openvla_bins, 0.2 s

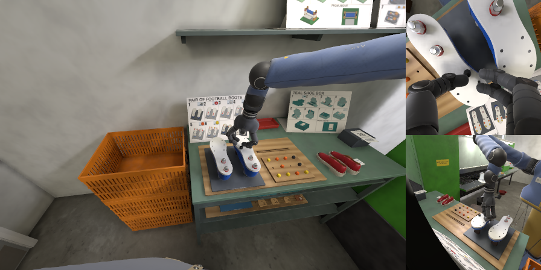R 193 48 713, -6 75 66, -87 -36 33, 16, tips 0 -21 159, 15 19 161, -15 17 159. Base. Camera 639, 0 -77 -64

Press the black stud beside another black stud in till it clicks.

125 132 132 129 127 129 27 128 128 128 128 128 128 128 128 128 128 128 128
